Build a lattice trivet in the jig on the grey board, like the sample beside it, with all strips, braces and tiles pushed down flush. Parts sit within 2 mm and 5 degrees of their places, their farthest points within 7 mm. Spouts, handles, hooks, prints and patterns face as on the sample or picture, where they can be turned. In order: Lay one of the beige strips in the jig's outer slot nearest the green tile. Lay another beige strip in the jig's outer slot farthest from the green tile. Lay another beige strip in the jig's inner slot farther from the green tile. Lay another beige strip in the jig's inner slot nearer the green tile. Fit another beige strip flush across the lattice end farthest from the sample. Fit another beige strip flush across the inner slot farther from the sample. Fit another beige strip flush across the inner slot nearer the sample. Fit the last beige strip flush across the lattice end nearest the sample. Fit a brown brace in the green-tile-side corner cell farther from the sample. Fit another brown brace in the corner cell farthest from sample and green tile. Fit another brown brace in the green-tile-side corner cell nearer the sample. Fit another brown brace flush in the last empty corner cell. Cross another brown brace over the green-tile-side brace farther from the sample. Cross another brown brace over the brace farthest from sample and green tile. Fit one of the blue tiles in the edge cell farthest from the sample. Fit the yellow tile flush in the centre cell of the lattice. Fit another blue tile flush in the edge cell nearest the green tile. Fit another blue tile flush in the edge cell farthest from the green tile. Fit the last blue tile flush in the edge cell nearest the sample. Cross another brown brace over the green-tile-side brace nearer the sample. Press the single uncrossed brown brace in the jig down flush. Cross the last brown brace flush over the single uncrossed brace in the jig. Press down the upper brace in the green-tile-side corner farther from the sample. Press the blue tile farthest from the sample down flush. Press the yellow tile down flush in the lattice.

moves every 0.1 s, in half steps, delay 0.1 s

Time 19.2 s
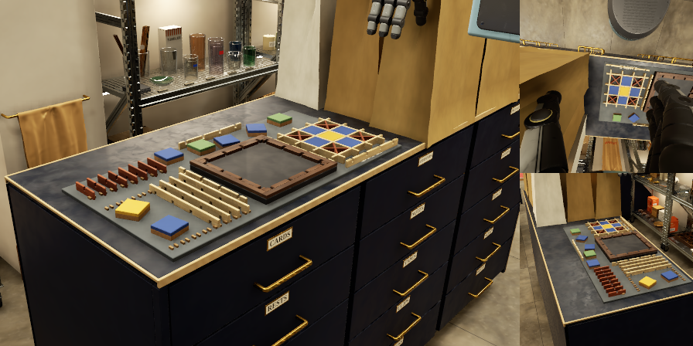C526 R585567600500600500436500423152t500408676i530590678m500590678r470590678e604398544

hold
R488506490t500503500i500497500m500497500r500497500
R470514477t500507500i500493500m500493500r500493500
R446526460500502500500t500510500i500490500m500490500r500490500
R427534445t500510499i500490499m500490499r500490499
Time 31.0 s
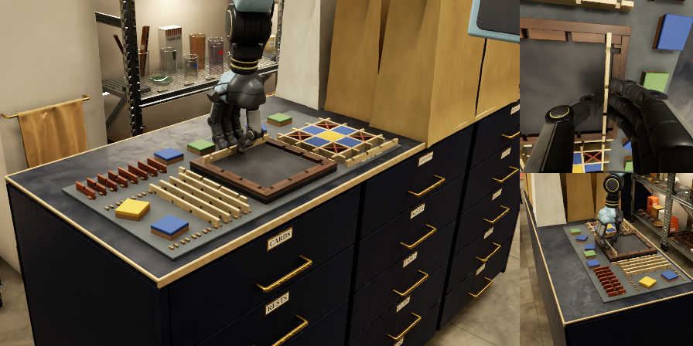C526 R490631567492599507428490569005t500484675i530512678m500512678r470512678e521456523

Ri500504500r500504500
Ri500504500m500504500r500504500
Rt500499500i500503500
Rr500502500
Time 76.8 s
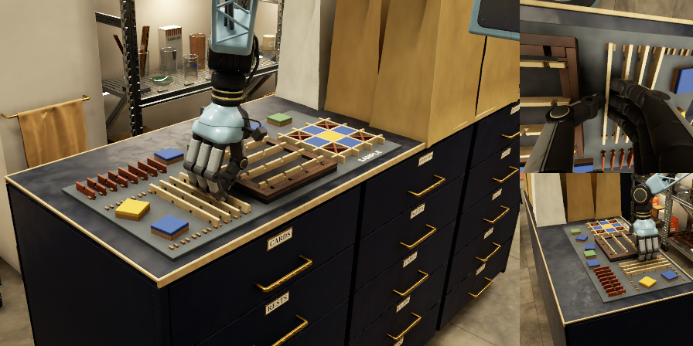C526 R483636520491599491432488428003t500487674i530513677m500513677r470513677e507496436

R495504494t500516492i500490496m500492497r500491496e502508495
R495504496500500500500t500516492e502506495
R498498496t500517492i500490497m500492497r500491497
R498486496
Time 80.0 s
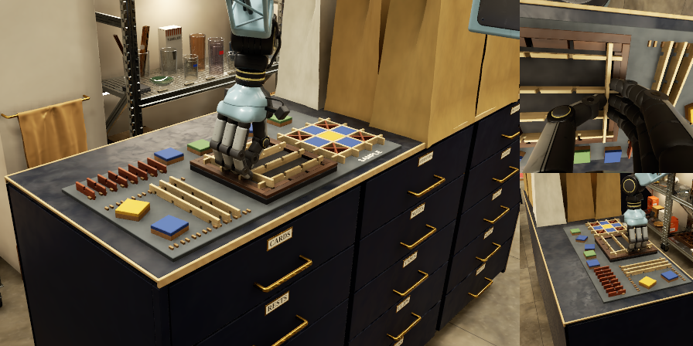C526 R495631536493600493431490428000t500489674i530512678m500512677r470512678e504496446

hold
hold
R500508500t500509496i500494498m500495498r500494497
R500504500t500501500i500499500m500499500r500499500
R501502502t500499500i500501500m500501500r500501500
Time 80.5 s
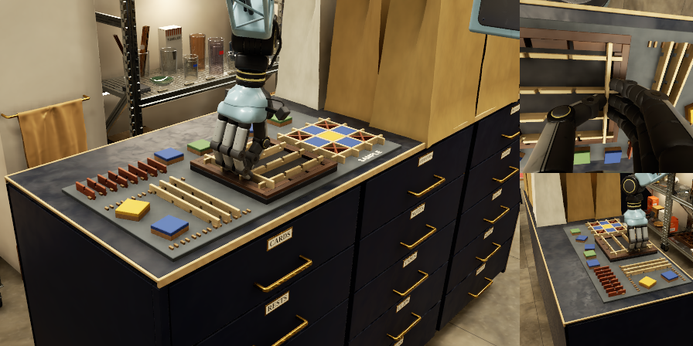C526 R495631536493599493431490428001t500488674i530512677m500512677r470512677e504496446

R504500503
R504488503t500499500i500501500m500501500r500501500
R501476502i500501500m500501500r500501500
R499464503504500498500t500495500i500504500m500504500r500504500e502484486
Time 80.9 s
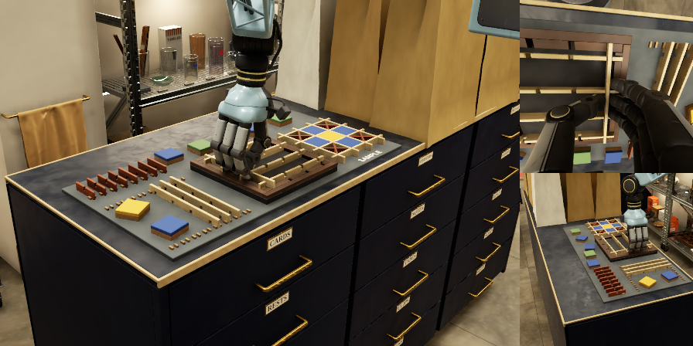C526 R495630536493600493431490428005t500487675i530514678m500514677r470514678e504494446

R503466505504500495500t500489500i500509500m500509500r500508500
R505478518507498492500t500486501i500511500m500512501r500511500
R504492529509498491500i500509500r500509500
R504500529512500489500m500504500
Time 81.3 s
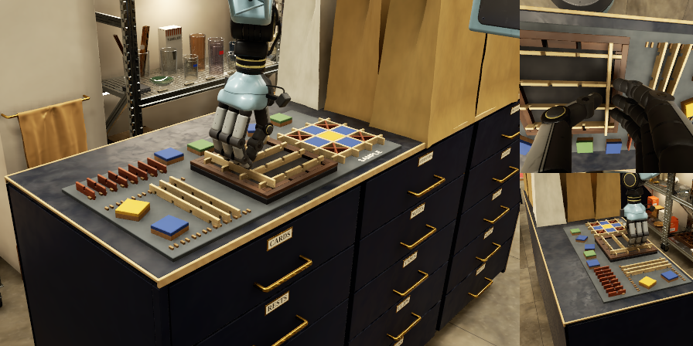C526 R496625538496600496431494428021t500478675i530521678m500522678r470521678e505492444

R502502521512500489500
R499504507
R499506503t500499500e499516489
R501508502502500499500m500501500e502516495
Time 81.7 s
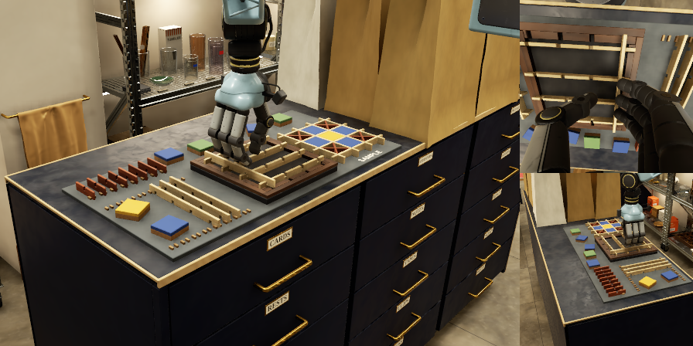C526 R496625542503600503432504427031t500472676i530526678m500526678r470526678e505496442

R501508502
R500506500
R502510499
R502512499
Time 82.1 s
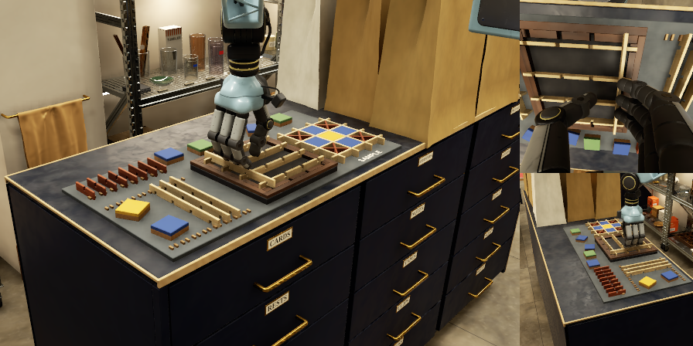C526 R496626542503600503432504427032t500472676i530526678m500526678r470526678e506498441

R502516499m500500501
R503518501i500501501
R503522501m500501501
R503524501i500502502
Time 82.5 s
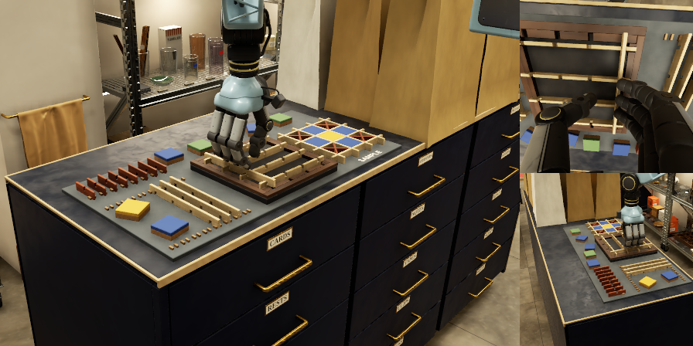C526 R496627542503600502432504427031t500472676i530525677m500525678r470526678e505498443

R503520501i500502502
Rm500502501
hold
Rm500503502r500502501
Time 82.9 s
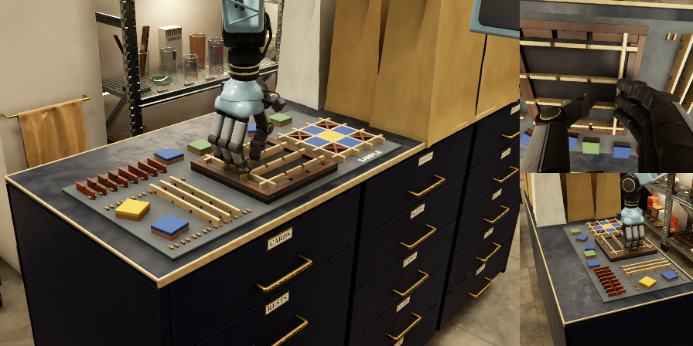C526 R496629542502600502432503427030t500472676i530526677m500525677r470526677e505498443

hold
hold
R500520500i500503502m500504502
R500522500r500502502
Rm500505502r500503502
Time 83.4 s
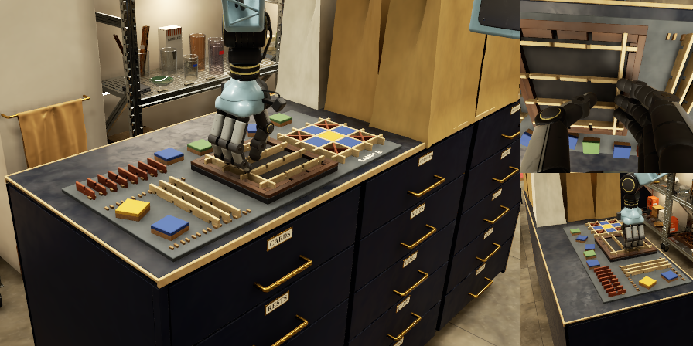C526 R496629542502600502432503427030t500472676i530525677m500525677r470525677e505498443

hold
R502524499i500504503m500506502r500504502
Ri500505503
Rm500507502r500505502
Rm500507503
R502520499t500501500i500501502m500502502r500501501
R501502497t500505500i500496501m500497501r500496501e503506485
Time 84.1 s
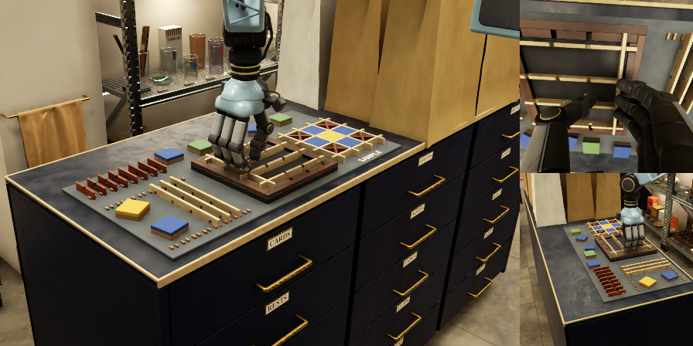C526 R496628542502600502432503427030t500472676i530525678m500525678r470525678e505498444

R496482493504500498500t500508500i500493500m500493500r500492500e505494475
R480474465499500503500t500511500i500495500m500495500r500494500e505480466
R463474436494500505500t500504500i500494500m500494500r500494500e509468460
R447488413491500509500t500505500i500495500m500495500r500495500e512466453
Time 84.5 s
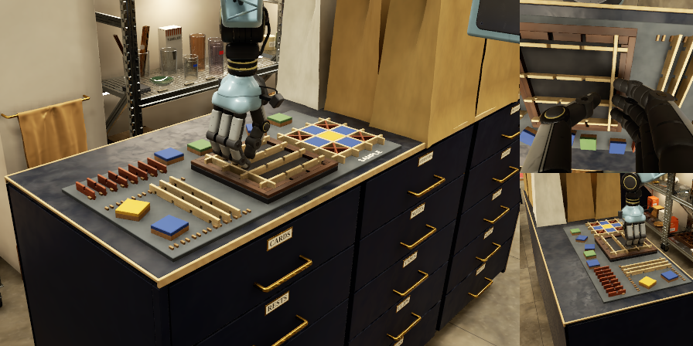C526 R492625536500600500431500427015t500480676i530519678m500519678r470518678e506494438

R439498406489500510500t500502499i500498499m500498499r500498499e512470458
R445510409488500511500t500509497i500496498m500496498r500496498e510482470
R455516424489500510500t500502500i500498500m500499500r500499500e508490476
R471528452492500506500t500503499i500498500m500498500r500498500e500508491
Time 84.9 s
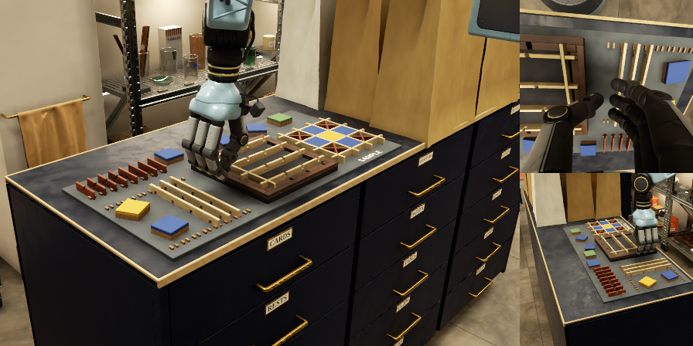C526 R482625520494600494432491427007t500485674i530515677m500515677r470515677e508490432

R484532477t500507497i500496499m500495499r500495499
R495526494t500498501i500501500m500501500r500501500
R498510501499500503500t500502500i500499500m500499500r500499500
Rt500495502i500502501m500502501r500503501
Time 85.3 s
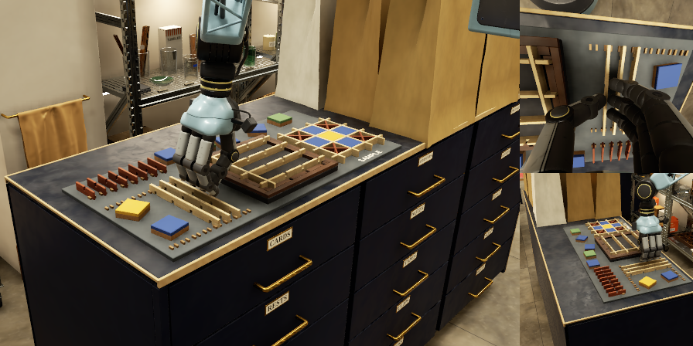C526 R478630515492599491432488428004t500487674i530514677m500513677r470513677e508493431

Rt500497502
Rr500501501
R500504500t500498501
R499508498
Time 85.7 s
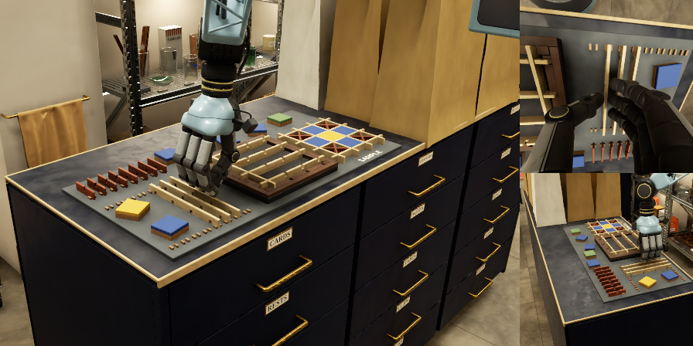C526 R478631515491599491432488428007t500484676i530514678m500514678r470515678e508493431

R499512498
R500514500
R501512502
R501512502
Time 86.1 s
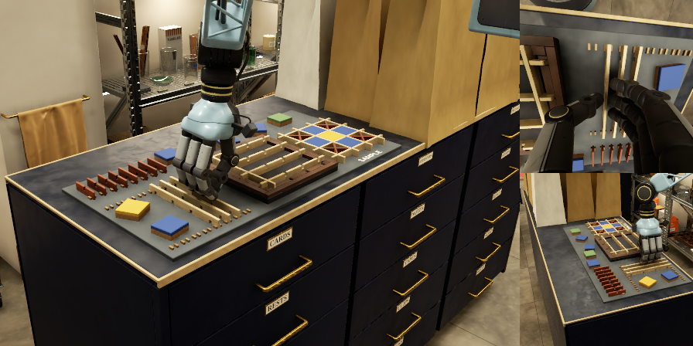C526 R478633515491599491432488428008t500483676i530514678m500514678r470514678e508494431

R501512502
R503512501
R503512501
R503512501
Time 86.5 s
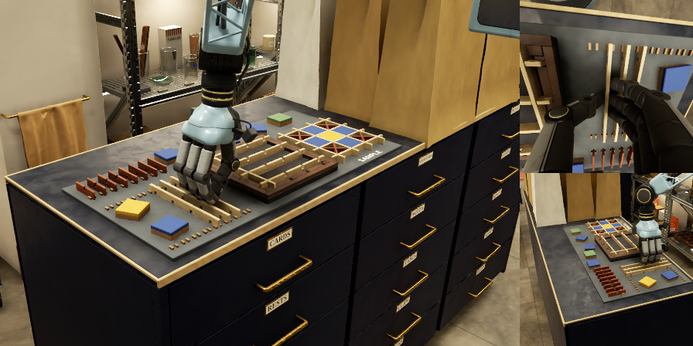C526 R479636515491599491432488428008t500483676i530514678m500514678r470514678e508496433

R501508502e500510500
R500504500e502510495
Re501506497
hold
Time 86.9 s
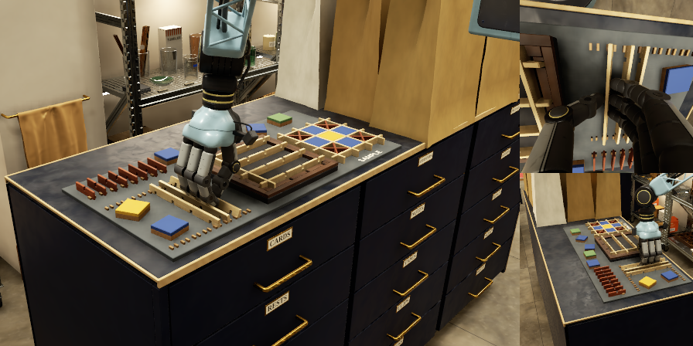C526 R479636515492599492432488428007t500484675i530515678m500514678r470514678e508497432

hold
R496504497r500498500
R495504496t500503500i500496500m500496500r500495499
Rt500504500r500494499
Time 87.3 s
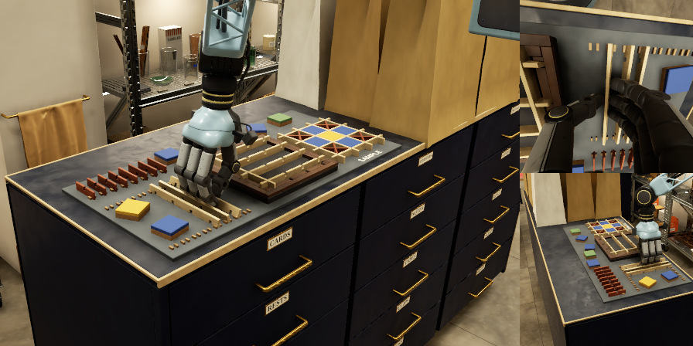C526 R479636515492599492432488428007t500483676i530514678m500514678r470513678e508497432

R496502497i500496500m500495500r500499500
R499488498t500501500i500501500m500499500
R500470500t500507496i500497498m500497498r500496498
R508450512t500515493i500492497m500492496r500491496e501466497
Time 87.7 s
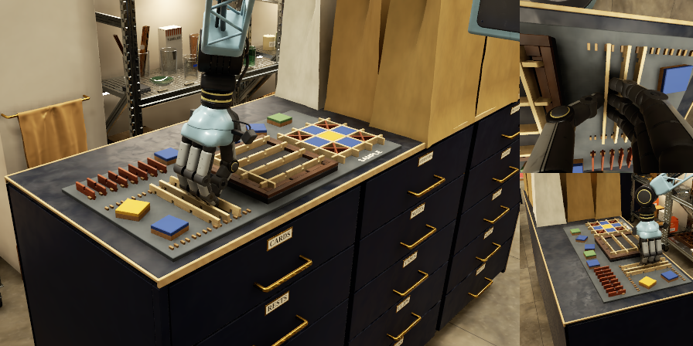C526 R478634514491599491432488428003t500485676i530512678m500512678r470512678e508494432

R523442528t500520490i500489495m500489495r500488495e496466505
R546454555499500498500e492478529
R565474579501502497500m500489496e486494552
R577492593e483508560
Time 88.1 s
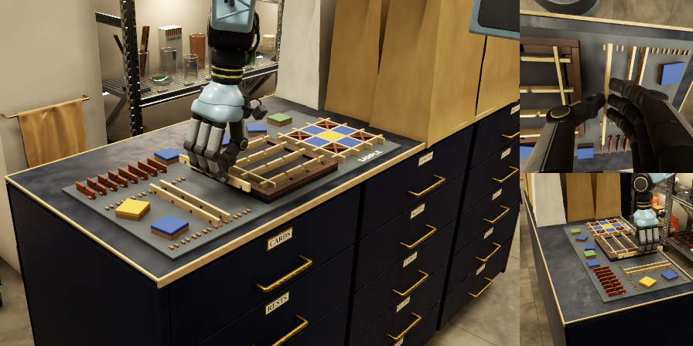C526 R487625524492599492432488428000t500487674i530511677m500511677r470510677e507490436

R575496594501502497500i500490496e483512565
R570500585501502497500m500489495e485518568
R560504573501502497500e489516557
R542510552e492516542
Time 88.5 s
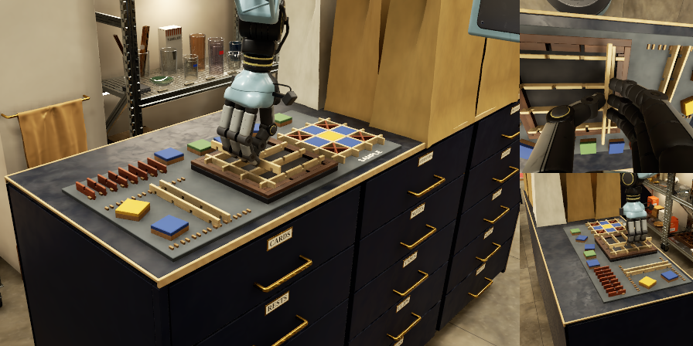C526 R501625542493599492430490429000t500487675i530511677m500511678r470510677e504493450

R527518531502502499500
R514516513
hold
hold
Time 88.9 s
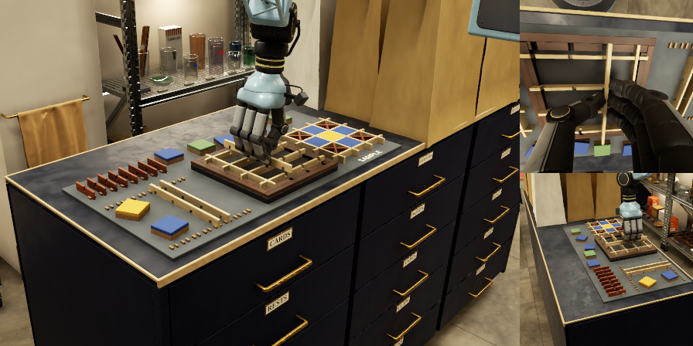C526 R505627546493600493430490429000t500487675i530511677m500511678r470510677e503495454

hold
R500500500500496500500
R503502501500492500500
R503504501500492500500
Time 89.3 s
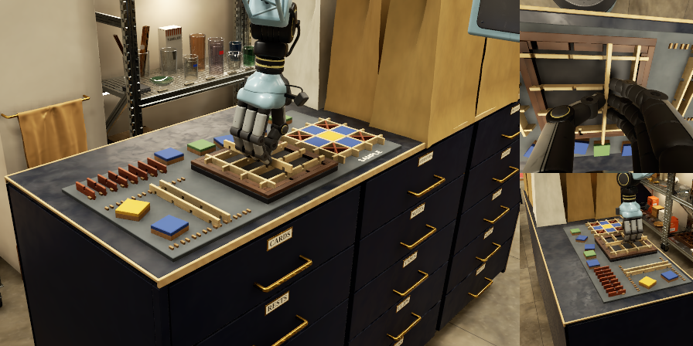C526 R505627546494600493432490428000t500487675i530511677m500511678r470510677e503496454

R503506501
R500508500
R500510500
R498510501
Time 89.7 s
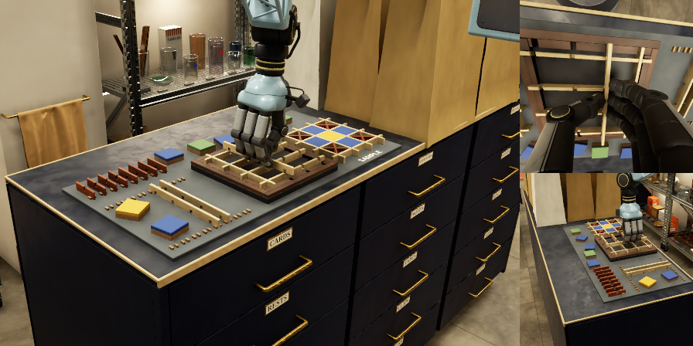C526 R505629546494600493433490426000t500487675i530511677m500511678r470510677e503496454

R497510504
R499510503
R504508498
R503506496
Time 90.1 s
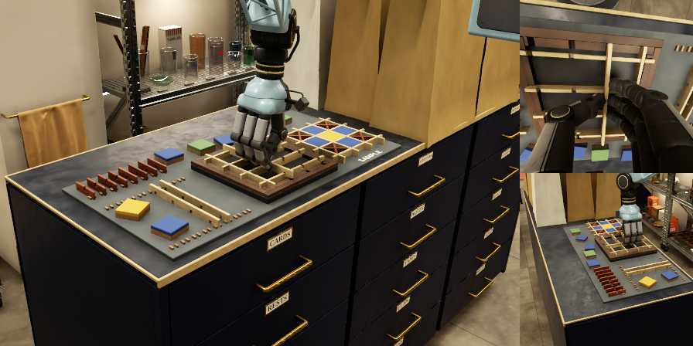C526 R505631546494600493433490426000t500487674i530511677m500511677r470510677e503497455

R503508496
R502510499
R500514500
hold
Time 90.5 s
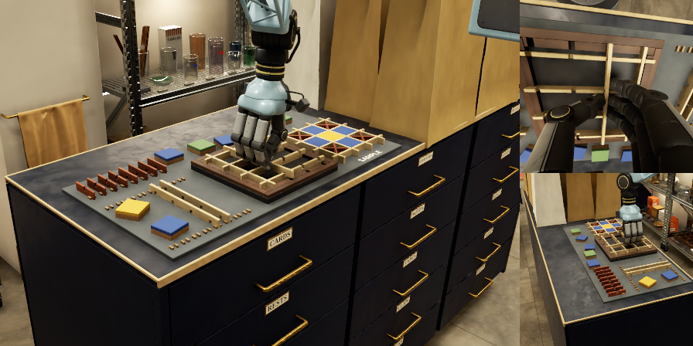C526 R505631546494600493433490426000t500487674i530511677m500511677r470510678e503498455

hold
hold
Rt500517492m500488495
R500504500
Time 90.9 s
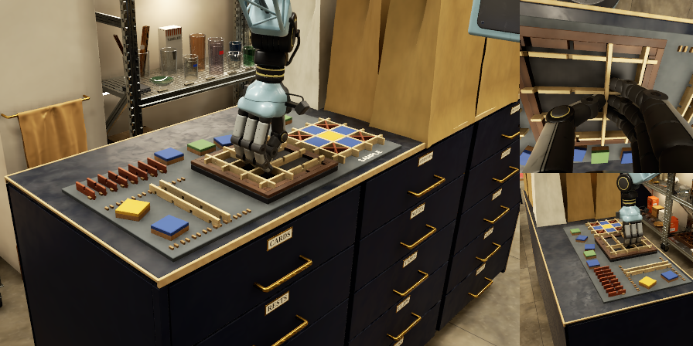C526 R505632546494600493433490426000t500487674i530511677m500511677r470510677e503498455

R500500500
hold
hold
hold
R500500500
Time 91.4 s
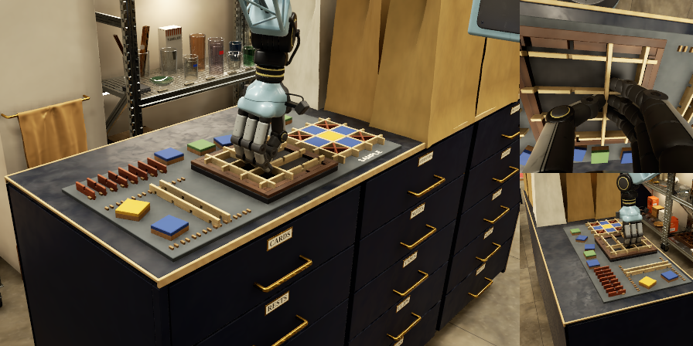C526 R505632546494600493433490426000t500487674i530511677m500511677r470510677e503498455

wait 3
Rt500512495i500492497m500492496r500493497
R500502500t500503499i500498499m500498499r500498499
R500504500t500499500i500501500m500501500r500501500
hold
Rt500499500i500501500m500501500r500501500
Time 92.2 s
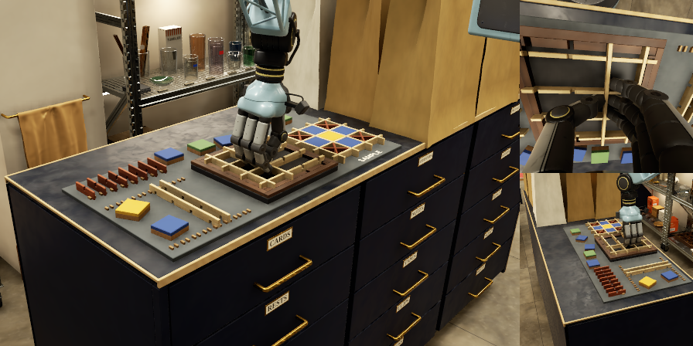C526 R505632546494600493433490426002t500486675i530512678m500512678r470511678e503498455

Rt500499500r500501500
Rt500497500i500503500m500503500r500503500
Rt500491500i500507500m500508500r500510500
Rt500485501i500511500m500511500r500514500
Rt500482501i500511500m500511500r500517500
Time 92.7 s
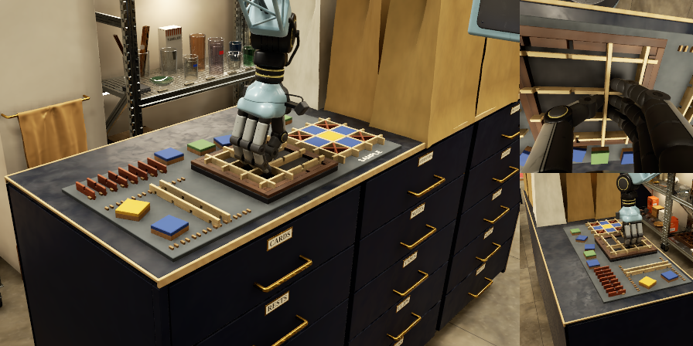C526 R505632546494600493433490426013t500481675i530517678m500517678r470517677e503498455

Rt500484500r500514500
Rt500488500r500510500
Rt500492500r500504500
R502498499t500495501r500496500
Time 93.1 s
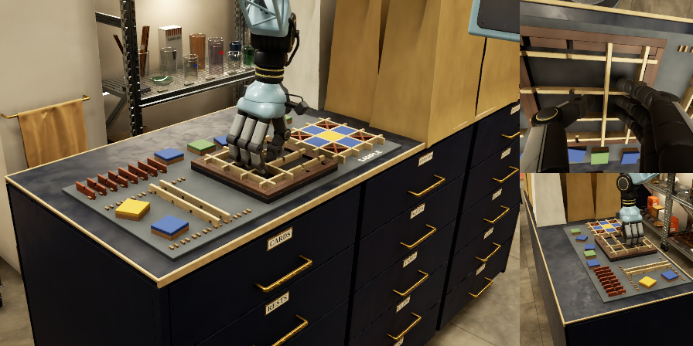C526 R505632546494600493433490426036t500466675i530526678m500526678r470532677e503498455

R502494499t500498501r500494500
R501482502t500500501
R501470502r500500501
R501462502504500498500t500504500r500499500
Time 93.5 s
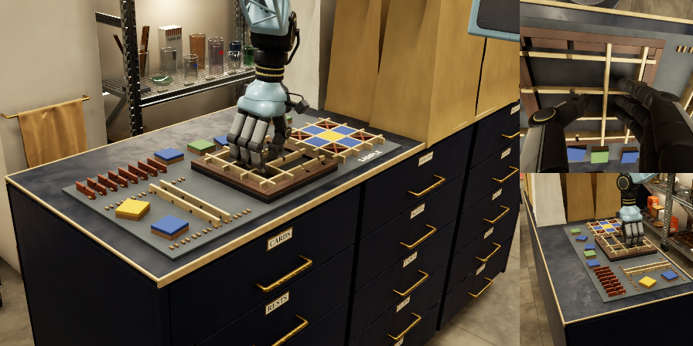C526 R505631546494600493433490426040t500463676i530527678m500526678r470528677e503497455

R501464506504500495500t500505500r500499500e502486477
R504476521508502494500t500505500r500498500
R506492533509502491500t500505500
R506502533512502489500t500503499i500498500m500499500
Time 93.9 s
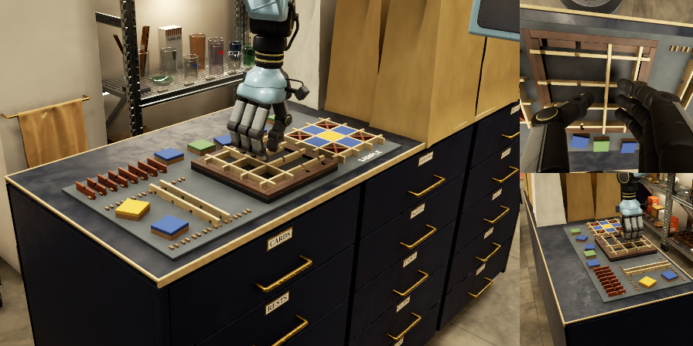C526 R505624549497600497432496427035t500468676i530527678m500526678r470527678e503495452

R505504522512500489500t500510497i500494499m500495499r500495499
R502504508508500494500t500501500i500500501m500501500r500500501
R501504502t500503500i500499500m500499500r500498500
R501508502t500498502i500503501m500503501r500502501
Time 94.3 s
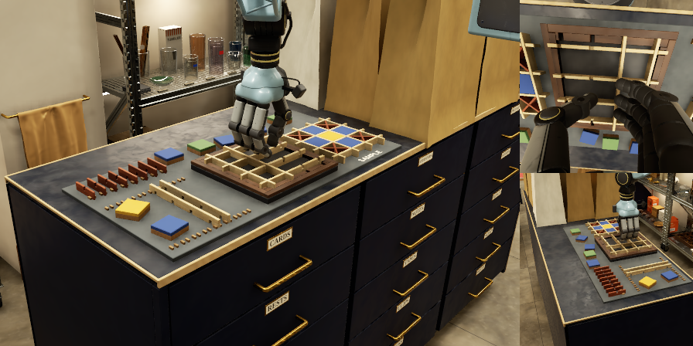C526 R506625552503600503432504427028t500473675i530524678m500525677r470525678e504498450

R501508502i500502500r500501500
R500510500
R500512500
R500512500
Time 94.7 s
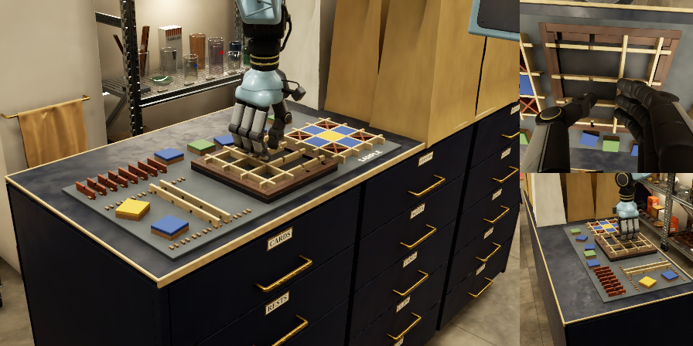C526 R506627553503600503432504427032t500471676i530526678m500526678r470526678e504499451

R500512500e501514497
R500512500
R500516500
R500518500r500501500
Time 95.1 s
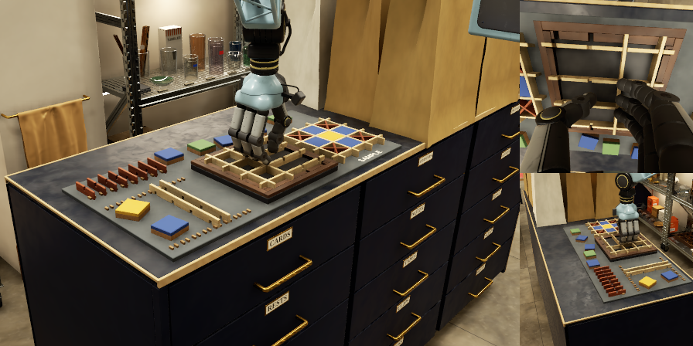C526 R506628553503600503432504427031t500471676i530526678m500526678r470526678e504500451

R502520499
R502520499i500502501r500502501
Rr500503501
R503520501i500504502m500503502
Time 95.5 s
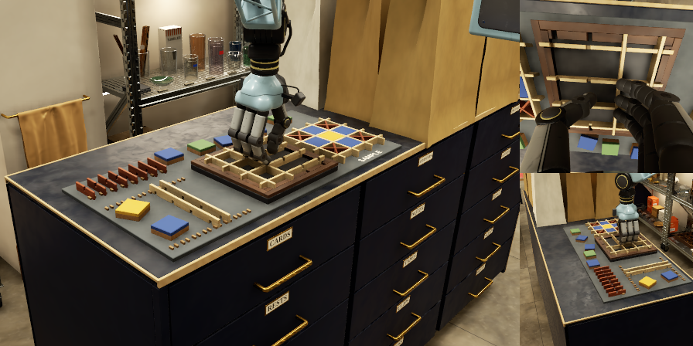C526 R506629552502600502432503427030t500471676i530524677m500525677r470525677e504500452

Rr500504502
Rm500503502
Rm500504502r500504502
R502516499t500503500i500502502m500501502r500501502
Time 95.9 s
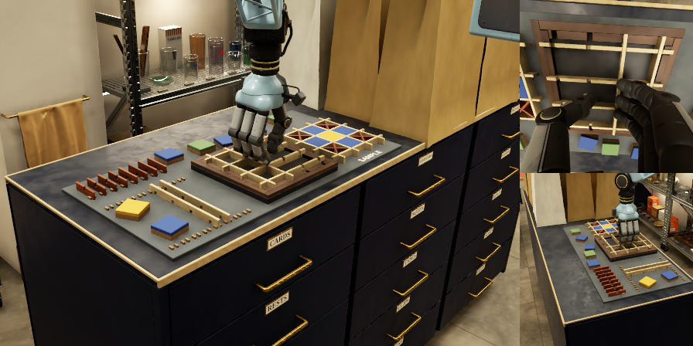C526 R506629553501600502432502427031t500471676i530525677m500525677r470525677e504500452

R502498499t500506500i500497501m500497501r500497501
R496480493t500509500i500493501m500493501r500493501e503488479
R477474469500500500500t500506500i500490500m500490500r500490500e505482466
R458476440496500502500t500506500i500495500m500495500r500494500e508476453
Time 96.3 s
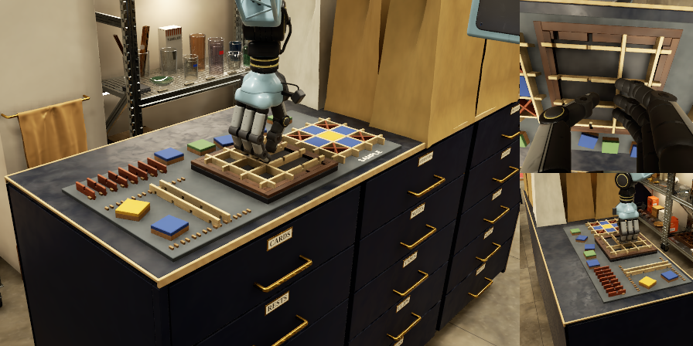C526 R504626550502600502432503427018t500478676i530520678m500520678r470520678e504498449

R442486422496500505500t500505500i500495500m500495500r500495500e510474445
R435498412494500505500t500507498i500498499m500497499r500497499e512476444
R433498408492500506500t500502500i500499500m500498500r500498500e513474446
R435500407492500506500i500499500m500499500e513476451
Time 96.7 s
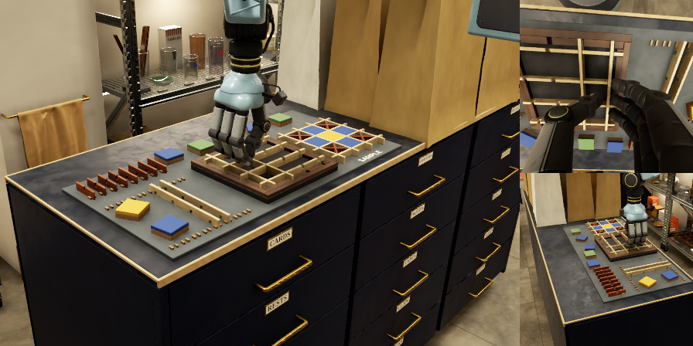C526 R492624533498600498432498427008t500484675i530515678m500515678r470515678e506492438

R434500410493500508500e515480454
R435502412491500509500i500499500e513482460
R446512424492500506500e510494470
R454514440494500505500e507500478
